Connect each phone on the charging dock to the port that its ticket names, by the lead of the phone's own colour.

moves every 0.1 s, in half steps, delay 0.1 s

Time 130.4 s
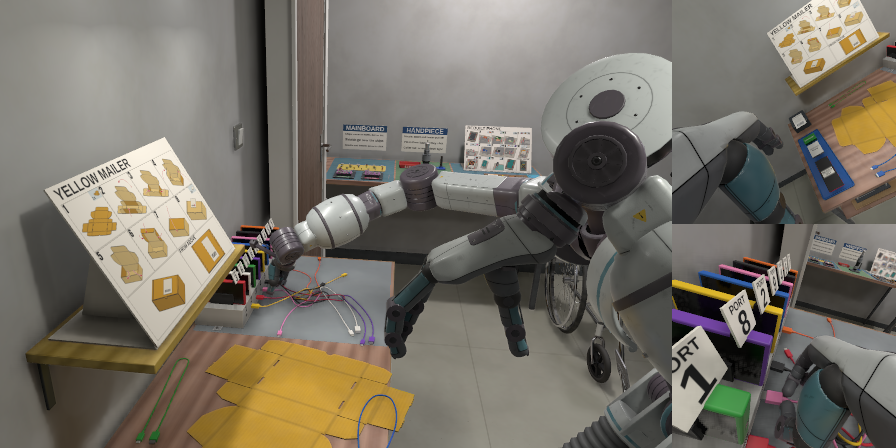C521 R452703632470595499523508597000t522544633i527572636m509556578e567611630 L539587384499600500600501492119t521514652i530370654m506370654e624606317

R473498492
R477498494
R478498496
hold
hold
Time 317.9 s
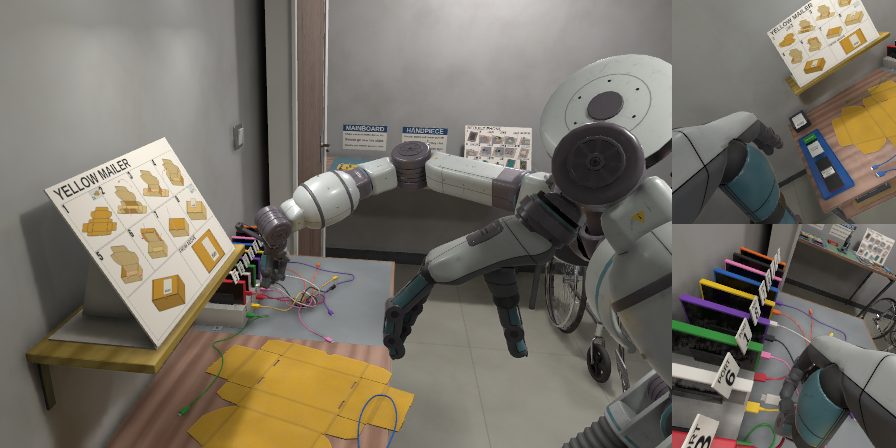C521 R453685603478597488534519592000t525548634i529564636m509554588e558592621 L539587384499600500600501493119t521514652i530370654m506370654e624606317

R498498496534500496500i500494497e465488457
R498500496536502496500i501495497m500500499
R497498495536502496500t501505497m500500501
R498500496528502497500t501506497i501494496
R498498496520500498500i501493496
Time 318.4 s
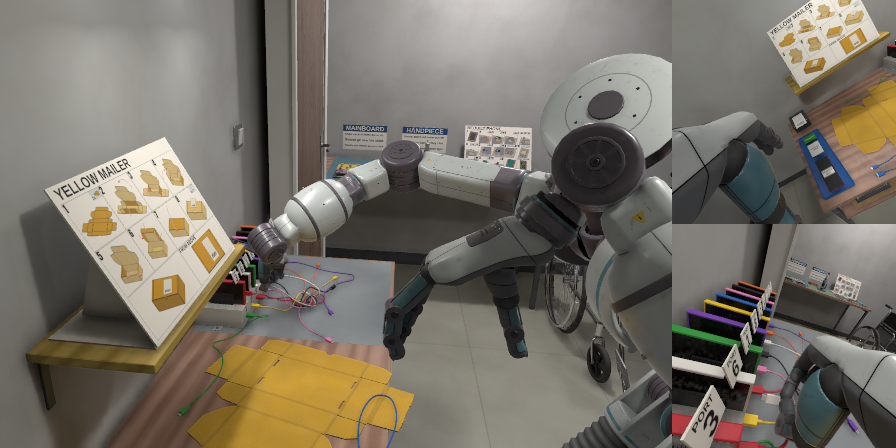C521 R452685603481597516535491593000t524548634i528565636m509554586e550590611 L539588384500600500600500493119t521514652i530370654m506370654e624606317

R500500500511500499500t501507497
R500500500t502508496i502492495m500501499
Rm500501498
Rt501507497i501493496
Rt500505498i500495497
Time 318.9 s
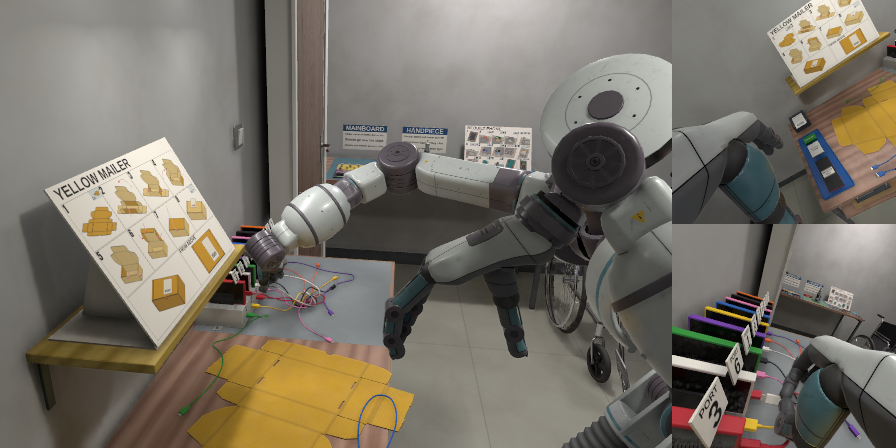C521 R452684604482596523535485592000t524548634i529564636m509555585e547590608 L539588384499600500600501493119t521514652i530370654m506370654e624606317

Rt501504498m500499501
Rt501505497
hold
Rt501506497i501494496m500501498
R499500502492500501500t501505498i501495497m500500497
R499500502484500500500t501504498i501496498m500500497
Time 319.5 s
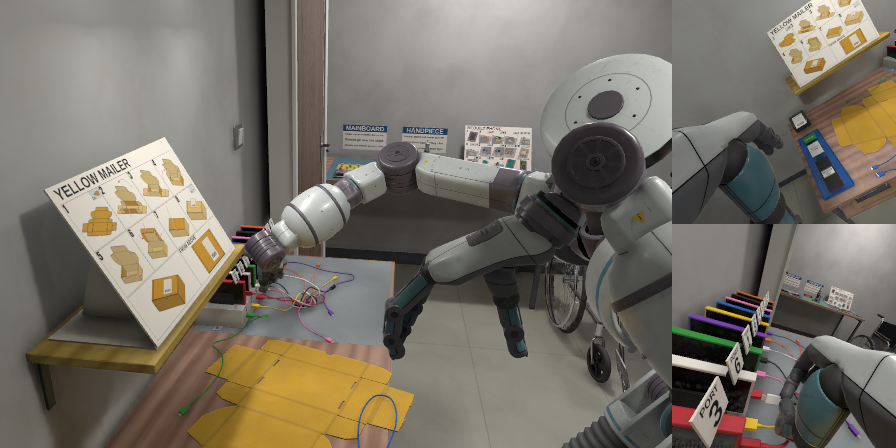C521 R452685604482596523535485592000t524548634i528564636m509554585e547590608 L539588384499600500600501493119t521514652i530370654m506370654e624606317

R502500504475500503500m500500499
R502500504466500504500t501503498i501497498m500500501
R502500504462500503500m500500502
R500500503462500503500m500500502
R500502503462500503500m500500502
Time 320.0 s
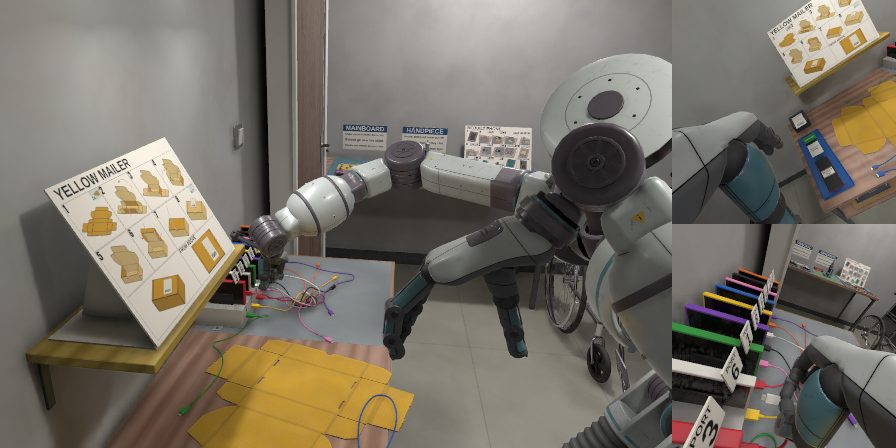C521 R452685603480598500535507593000t524547634i528564636m509554583e553591616 L539588384499600501600501492119t521514652i530370654m506370654e624606317

R502502504461500505500t500503499m500500502
R502500504462500506500m500500502
R501500506462500506500m500500502
R500502503462498503500t500502499i500498499m500500502
R502502504462500503500m500500502e529516528
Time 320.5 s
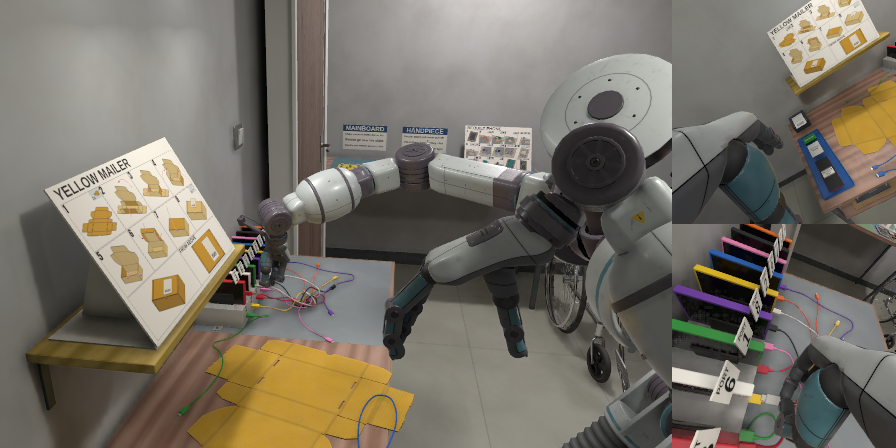C521 R452685602477592468535539585000t524547634i528565636m509554586e562595626 L539588384499600501600501492119t521514652i530370654m506370654e624606317

R500500503461500505500m500500502
R501502506461500505500
R502504504462500503500m500500501
R502502504464500504500
R500502503462500506500m500500501
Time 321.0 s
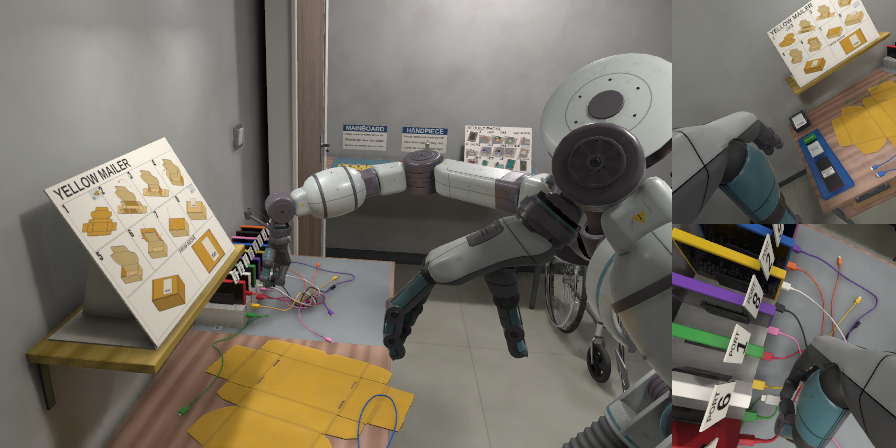C521 R452685602474575439533566567000t524547634i528565636m509554589e568600632 L539588384499600501600501492119t521514652i530370654m506370654e624606317

R500502503461500505500
R500504503462500503500
R500504503464500504500
R502504504464500504500
R502502504464500504500
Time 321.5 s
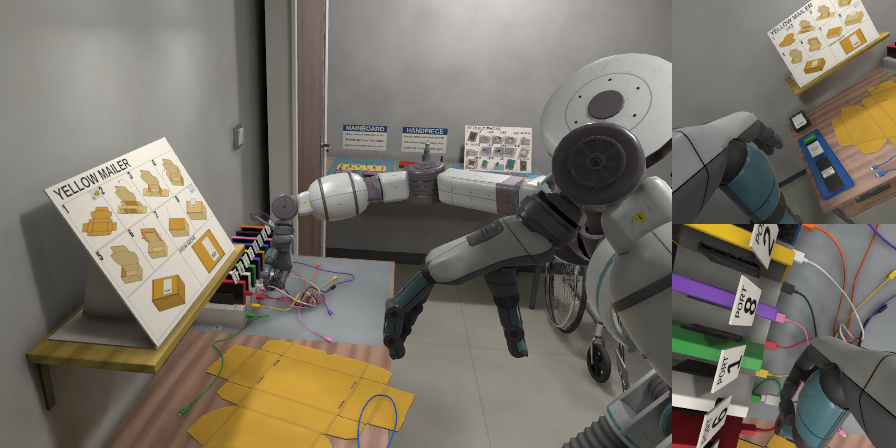C521 R452684601472550418531586542000t524547634i528565636m509554590e572609635 L539588384499600501600501493119t521514652i530370654m506370654e624606317

R500502503469500504500
R499502502478500503500
R500500500488500503500
hold
hold
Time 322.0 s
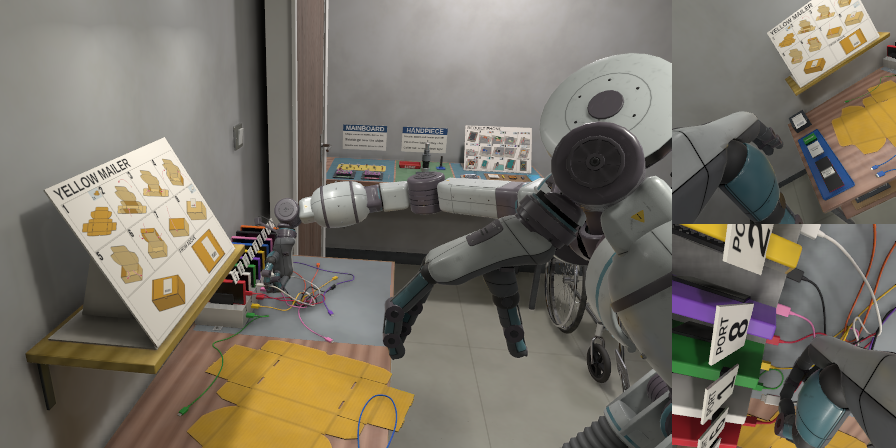C521 R452684602471530409528593521000t524547634i528565636m509554590e573616634 L539587384499600500600501493119t521514652i530370654m506370654e624606317

hold
hold
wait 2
R500502497
hold
hold
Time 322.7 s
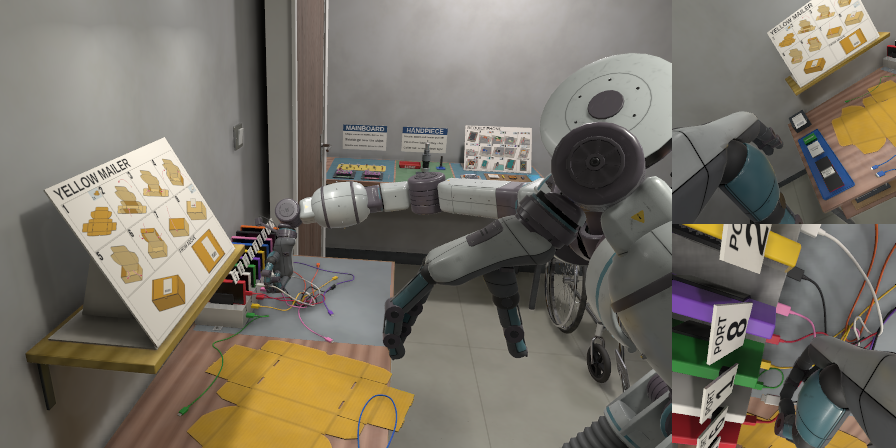C521 R452684601471529409528594520000t524547634i528565636m509554590e573616634 L539588384499600500600501493119t521514652i530370654m506370654e624606317

hold
Rt501503499i501497498
Rt501506497i501494496m500500499
R499502502498498503500t502511495i502490494m500500497
R499504502494498508500t501509496i501491495m500500496
R500510503488496516500t500507497i500493496m500500496
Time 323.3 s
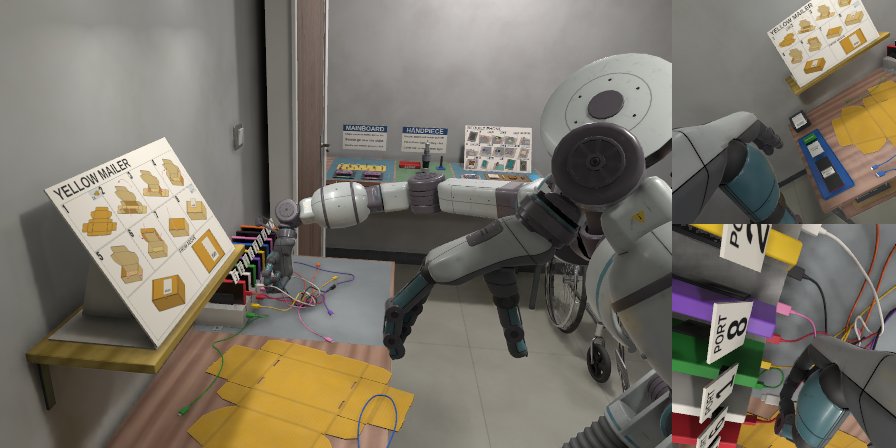C521 R452684601471528408527594520000t524548634i529564636m509554589e573617634 L539588384499600500600501493119t521514652i530370654m506370654e624606317

R499512504484496523500t500507496m500500497e518524509
R498512506482496526500t501505497i501495497
R498510506483496525500t501504498m500500501
R499508504488496519500m500500502
R499504502494498511500m500500503
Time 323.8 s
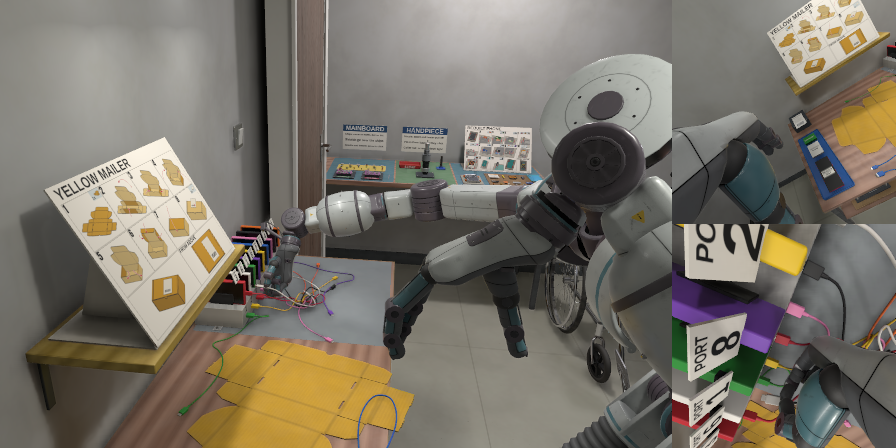C521 R452686602471512405510599509000t524548634i528564636m509554584e576623635 L539588384499600500600501492119t521514652i530370654m506370654e624606317

R497502500496500505500
hold
hold
hold
R500498500508502499500
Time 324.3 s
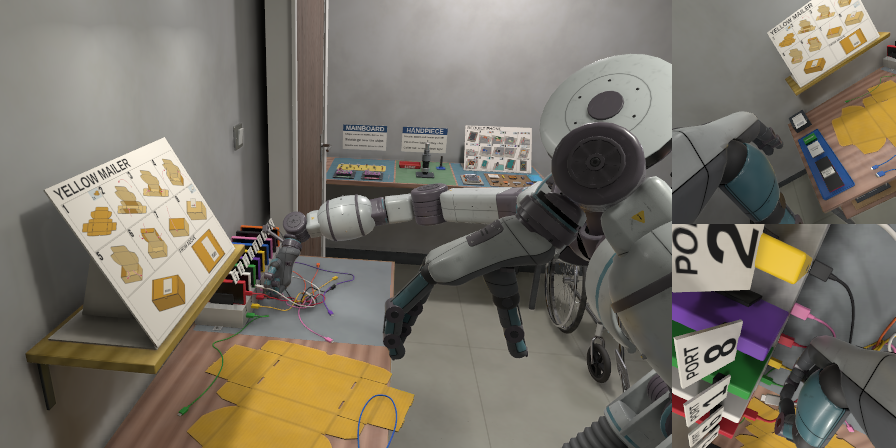C521 R451686602472505404503600505000t524548634i528564636m509554587e577626635 L539588384499600500600501493119t521514652i530370654m506370654e624606317

R501498498517504498500
R501496498525506497500
R500496497534508496500
R500496497538510497500
R500496497538510497500
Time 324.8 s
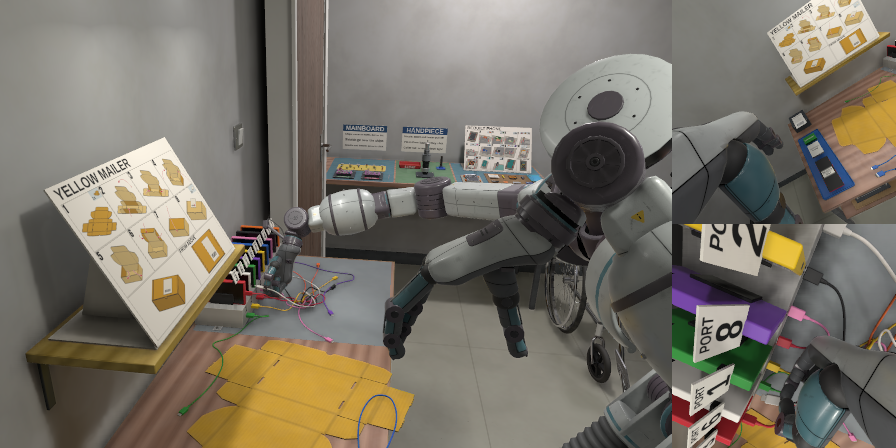C521 R451687602469518407505598518000t524548634i528564636m509554587e580620638 L539588384500600500600501492119t521514652i530370654m506370654e624606317

R502496497538508494500
R502496497539508495500e498452506
R501496496538508497500m500500501
R501496496538508497500
R500498497539510495500
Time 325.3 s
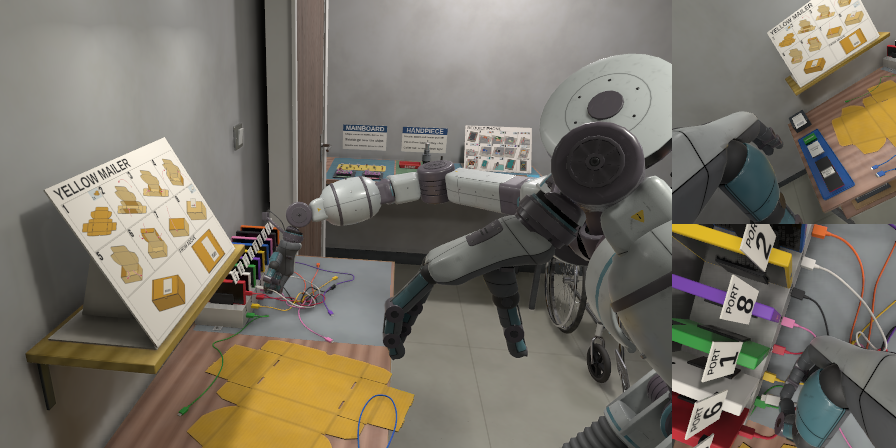C521 R452687602463552423511585552000t524548634i528564636m509554588e581608641 L539588384500600500600500493119t521514652i530370654m506370654e624606317

R498498496538510494500
R499498494536508496500
R499496494538508497500e469466481
R501498496539508495500
R501496496539510495500m500500501
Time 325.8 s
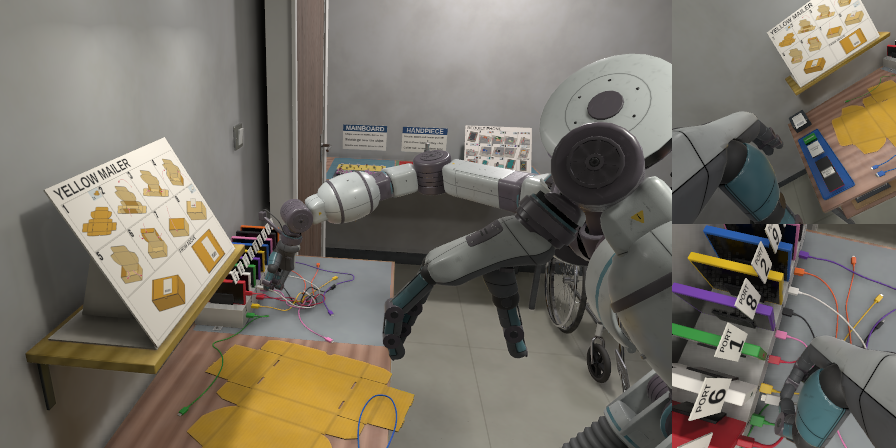C521 R451687603459575448518563576000t524548634i528564636m509554588e576600638 L539588384500600500600500492119t521514652i530370654m506370654e624606317

R500498497538510494500
R499500494538510494500
R501500496539510495500
R501500496539508495500
R499500494539508495500
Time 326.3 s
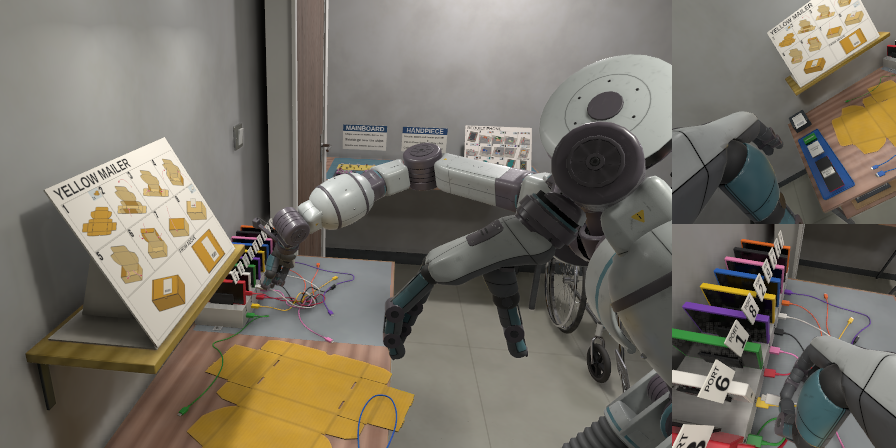C521 R452687603459589479526533590000t524548634i528564636m509554589e567595631 L539588384500600500600501493119t521514652i530370654m506370654e624606317

R499500494536510496500
R500500497531508496500
R500500497521506496500
R500500500511504499500
R500500500
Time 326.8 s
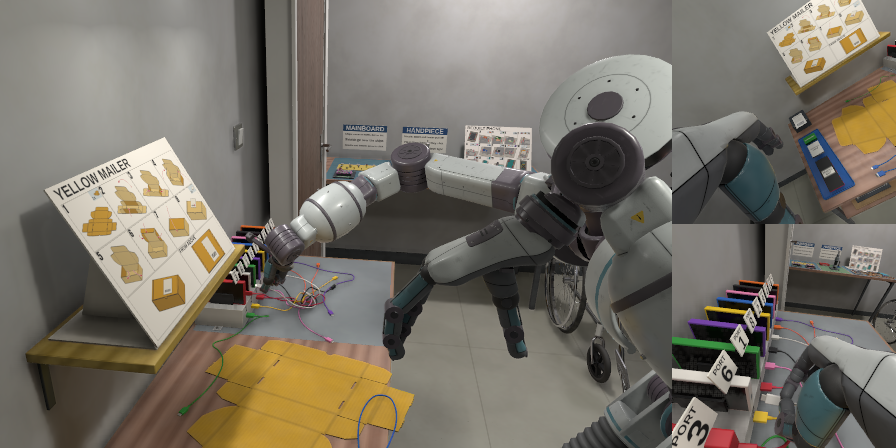C521 R451687604460592507533507594000t524548634i528564636m509554589e558594621 L539588384500600500600500493119t521514652i530370654m506370654e624606317

R502502501501500498500m500500499
hold
hold
hold
R494500501501500506500
R490500503501500508500
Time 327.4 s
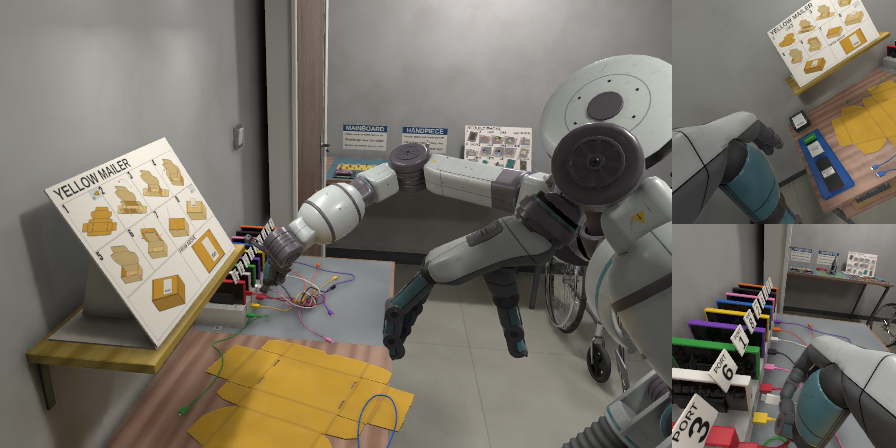C521 R451687604461592509533504594000t524548634i528564636m509554588e557594620 L539588384499600500600501493119t521514652i530370654m506370654e624606317

R489500504
R489500501500500503500m500500499e495494493
R489500501
R490498500
R491500498
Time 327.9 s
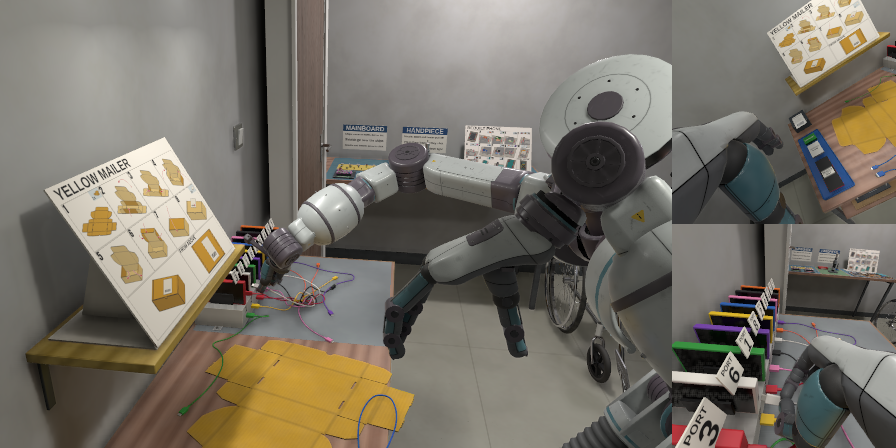C521 R449687604457590510533505594000t524548634i528564636m509554587e556593620 L539587384499600500600501493119t521514652i530370654m506370654e624606317

R492502497
R494502498
R495502496
R494502495m500500501
R495504493
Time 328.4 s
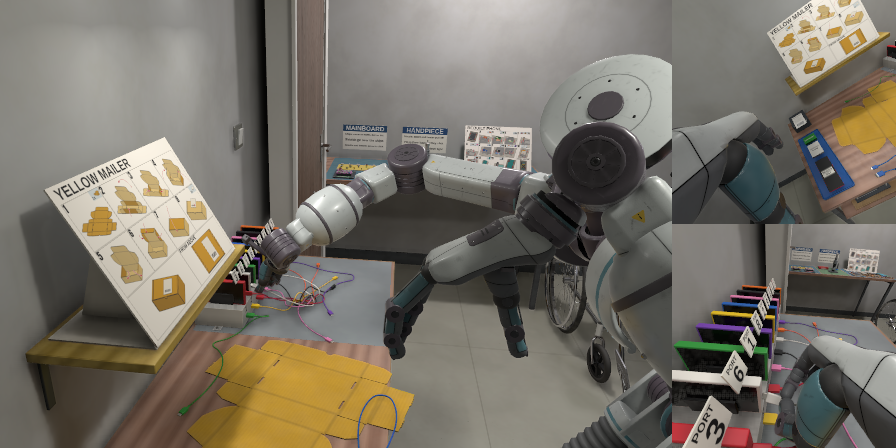C521 R448687604457590510533505594000t524548634i528564636m509554587e555594619 L539587384499600500600501492119t521514652i530370654m506370654e624606317

R495502493500500497500
R495500496499500494500
R494496498499500489500
R496494499498500483500
R494492501498500480500
